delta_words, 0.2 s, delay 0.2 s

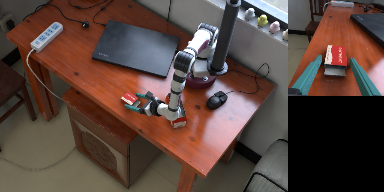R -13 1727 1109, -68 50 54, 62 0 78, 68. Camera 1744, 2 84 55, 100 -2 0

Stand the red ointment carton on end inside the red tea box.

R near 1 tipaway 0 close 23
